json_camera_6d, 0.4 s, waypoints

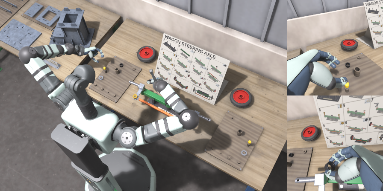R 39 -79 1897, -67 2 74, 72 -23 65, 17, tips 13 23 104, 20 53 105, 6 53 105, -8 36 47. L -272 -229 2049, 61 67 43, -55 75 -38, 36, tips 13 -15 104, 20 -63 106, 5 -64 105, -9 -33 55. Base. Camera 1743, -11 -50 -86
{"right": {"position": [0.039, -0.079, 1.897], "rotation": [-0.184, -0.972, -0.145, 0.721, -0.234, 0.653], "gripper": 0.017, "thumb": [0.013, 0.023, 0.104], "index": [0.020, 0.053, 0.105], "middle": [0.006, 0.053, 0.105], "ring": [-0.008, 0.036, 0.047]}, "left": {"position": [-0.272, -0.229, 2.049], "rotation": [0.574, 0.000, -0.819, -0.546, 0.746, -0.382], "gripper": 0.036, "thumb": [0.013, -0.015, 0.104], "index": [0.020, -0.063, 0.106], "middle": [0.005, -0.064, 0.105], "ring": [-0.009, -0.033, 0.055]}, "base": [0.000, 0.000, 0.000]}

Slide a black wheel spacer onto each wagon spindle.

{"right": {"position": [0.129, -0.035, 1.841], "rotation": [0.232, -0.960, -0.158, 0.601, 0.014, 0.799], "gripper": 0.002, "thumb": [0.014, 0.033, 0.101], "index": [0.020, 0.049, 0.103], "middle": [0.005, 0.048, 0.103], "ring": [-0.008, 0.036, 0.047]}, "left": {"position": [-0.221, -0.227, 2.078], "rotation": [0.439, 0.334, -0.834, -0.798, 0.572, -0.191], "gripper": 0.036, "thumb": [0.013, -0.015, 0.104], "index": [0.019, -0.064, 0.106], "middle": [0.005, -0.064, 0.105], "ring": [-0.009, -0.034, 0.055]}, "base": [0.000, 0.000, 0.000]}
